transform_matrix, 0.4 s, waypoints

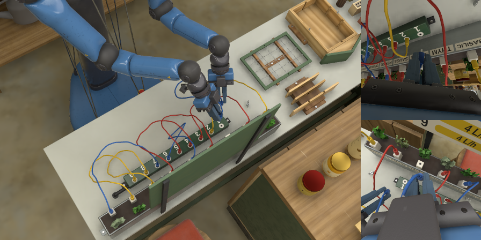R 636 149 231, 60 21 -77, 52 -83 18, 12. L 568 232 153, 56 -21 -80, 53 83 16, 12. Base. Camera 997 -348 1620, -28 25 -93, 56 83 6
right matrix: 0.602 0.524 0.602 0.636 0.514 -0.832 0.211 0.149 0.611 0.182 -0.770 0.231; gripper: 0.012
left matrix: -0.630 0.535 0.563 0.568 0.515 0.831 -0.213 0.232 -0.581 0.155 -0.799 0.153; gripper: 0.012
base: 0.000 0.000 0.000

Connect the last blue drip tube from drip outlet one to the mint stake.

right matrix: 0.683 0.437 0.585 0.687 0.352 -0.899 0.260 0.167 0.640 0.028 -0.768 0.197; gripper: 0.000
left matrix: -0.689 0.436 0.579 0.613 0.349 0.899 -0.263 0.216 -0.636 0.021 -0.772 0.102; gripper: 0.000
